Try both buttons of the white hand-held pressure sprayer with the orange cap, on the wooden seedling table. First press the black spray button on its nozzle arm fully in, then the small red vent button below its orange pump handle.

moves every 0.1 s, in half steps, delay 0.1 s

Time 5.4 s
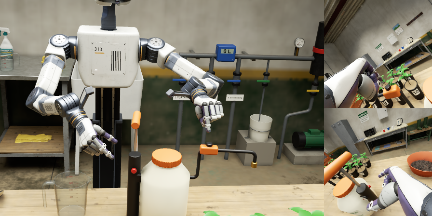C521 R466654552581559504499508400056t515498625i516595625m506544574r490540567l479539560e383648640 L546634556518574435480568571000t521456581i517452625m506457574r490460567l478462559e562634680

R533524495506502506500 L504534487
R532522497506500506500m500500501 L502526492
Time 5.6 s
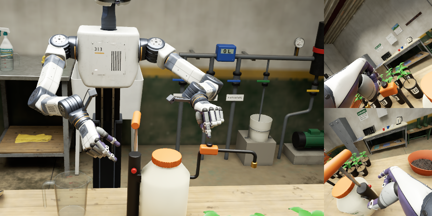C521 R469656551580560504498510401052t515501626i516593627m506544574r490540566l479539559e385647640 L547639554518574435481568571000t521456581i517452625m506457574r490460567l478462559e561636680

R528522498506500506500i499501499 L501520496
R527518500506500506500 L498518499
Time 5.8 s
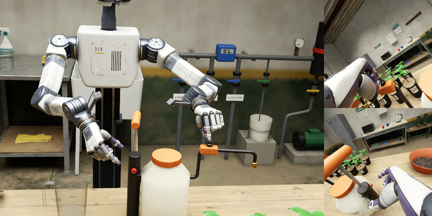C521 R472658551579561506498512401053t515501625i516593626m507544574r490540566l479540559e389646639 L547641553518574435481568571000t521456581i517452625m506457574r490460567l478462559e560637680

R521518500505502504500 L500516500
R517514499503502503500 L500514500
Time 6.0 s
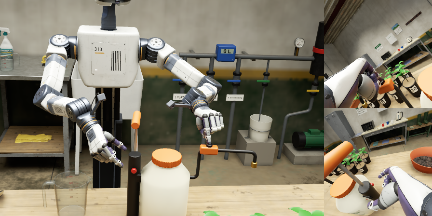C521 R474660551578562507498515401053t515500625i515594625m506544575r490540566l479540559e391645639 L547642553518573435481568571000t521456581i517452625m506457574r490460567l478462559e560638680

hold
hold
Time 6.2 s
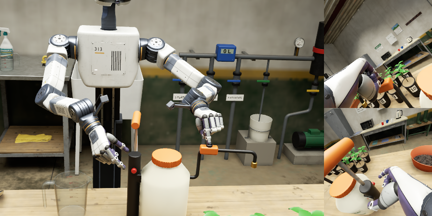C521 R476662551577563507497516401054t515500625i515594625m506544575r490540566l479540559e393644639 L547643553518573434481568571000t521456581i517450625m506457574r490460567l478462559e560639680

Li501504499
L501510496
hold
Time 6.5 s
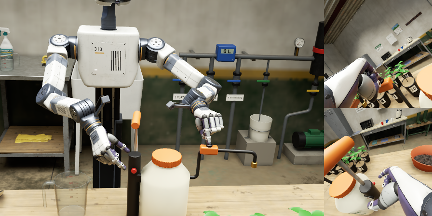C521 R476662551577563507496516401054t515500625i515594625m506544575r490540566l479540559e394644639 L547643553518573434481568571000t521456581i517450625m506457574r490460567l478462559e560639680

L501510496502500501500i501505498
hold
R502504494 Li501506498
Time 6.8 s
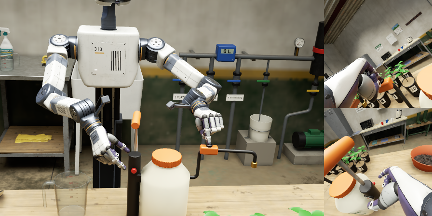C521 R476662551577563507496516401054t515500625i515594625m506544575r490540566l479540559e394644639 L547643553518573434481568571000t521456581i517450625m506457574r490460567l478462559e560639680

Li500505498
Li500506498
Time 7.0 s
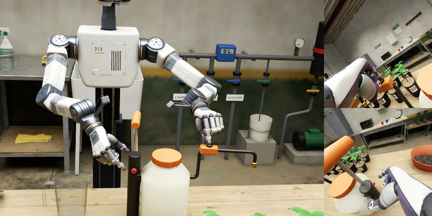C521 R476662551577563507496516401054t515500625i515594625m506544575r490540566l479540559e394644639 L547643553518573434481568571000t521456581i517450625m506457574r490460567l478462559e560639680

hold
Li501506498
Ri500498500 Li501507498
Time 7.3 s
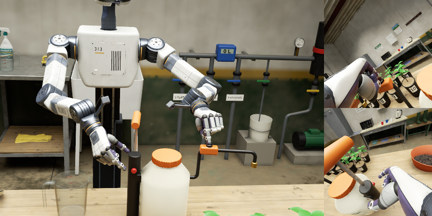C521 R477662550577563507496516401054t515500625i515594625m506544575r490540566l479540559e394644638 L547643553518573434481568571000t521456581i517450625m506457574r490460567l478462559e560639680

R511508499t499503499i500494500 L501498498
R524520503i500494500 L499480502i501507497
R532526504t500504500i501494500 L495460515i501506498
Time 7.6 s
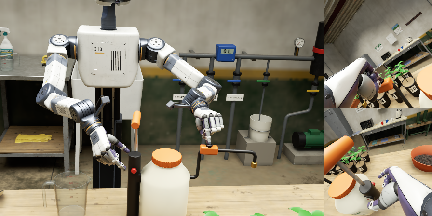C521 R477662550577563507496516401052t515501625i515591625m506544575r490540566l479540559e394644638 L547643553518573434481568571000t521456581i517452625m506457574r490460567l478462559e560638680

R530524505t500506500i500494500 L492444533i501504499e523474515
R522516504t500506500i500494500 L487442550i500498501e530472526
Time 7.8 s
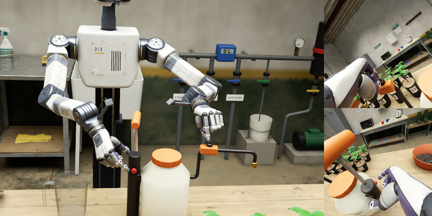C521 R480665551577563508497516401047t515503624i515587625m506544575r490540566l479540559e396644639 L546640554518574435481568571000t521456581i518456623m506457574r490460567l478462559e561637680

R515512505t500505500i500494500 L483450562
R508508502t500505500i500499500 L479464569i499496501
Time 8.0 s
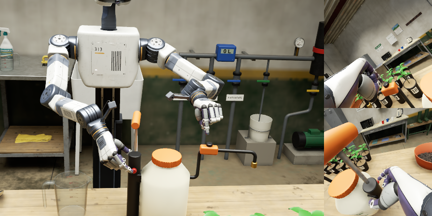C521 R483667551577563508497516401042t515507624i515584625m506544575r490540566l479540559e398644639 L545634558518573435481568571000t521456581i518457623m506457574r490460567l478462559e564634682

Rt500505500 L480474571
L480480571
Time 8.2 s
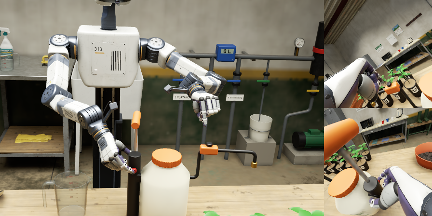C521 R483667551577563507496516401039t515510624i515583625m506544575r490540566l479540559e399644639 L543630565518573435481568571000t521456581i518454624m506457574r490460567l478462559e567633686

Rt500504500 L481484569
Rt500503500 L484490560
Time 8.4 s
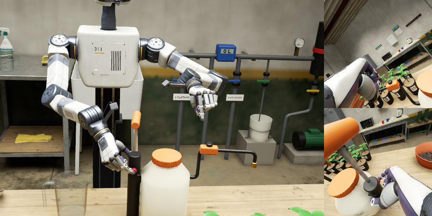C521 R484668551577563507496516401036t515513624i515584625m506544575r490540566l479540559e399644639 L542628572518573435481568571000t521456581i518455624m506457574r490460567l478462559e569633690

R500500500t500503500 L486492546
Rt500503500 L491498529
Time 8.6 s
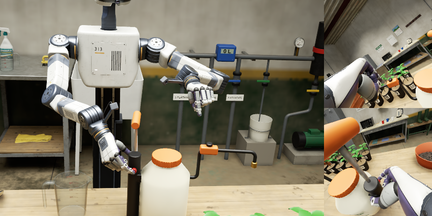C521 R484667551577563507496516401034t515515624i515584625m506544575r490540566l479540559e399644639 L540627578518573435481568571000t521456581i518455624m506457574r490460567l478462559e571632694

Rt500503500
Rt501500500i500497500
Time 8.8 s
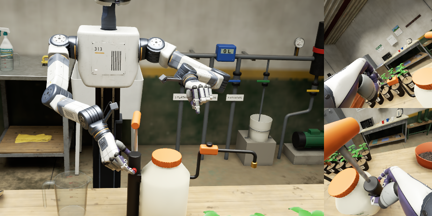C521 R484668551577563507496516401033t515516624i515584625m506544575r490540566l479540559e399644639 L539626581518573435481568571000t521456581i518455624m506457574r490460567l478462559e572632696

Rt501504500i501493500m500500498r500500499
Rt501509499i501489500m500500497r500500497l500500497 L500500500
